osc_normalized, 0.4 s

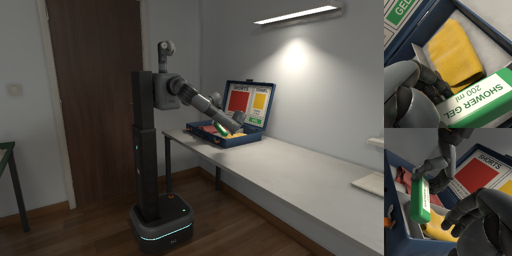R 363 -403 159, 25 36 -90, 53 73 43, 39, tips 17 19 123, 26 75 125, 6 75 124, -15 75 121. L 411 -192 145, -23 16 -96, -97 -5 23, 44, tips 17 -16 124, 26 -77 124, 6 -76 125, -15 -76 121. Base. Camera -612 -1503 561, 50 83 -26, 86 -51 0

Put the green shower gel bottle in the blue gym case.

[0.000, 0.000, 0.000, 0.000, 0.000, 0.000, 0.18, 0.000, 0.000, 0.000, 0.000, 0.000, 0.000, 0.000, 0.000, 0.000, 0.000, 0.000, 0.000, 0.001, -0.015, -0.058, 0.047, 0.052, 0.050, 0.39, 0.000, 0.000, 0.000, 0.000, 0.000, 0.000, 0.000, 0.000, 0.000, 0.000, 0.000, 0.000, 0.000, 0.000, 0.000]
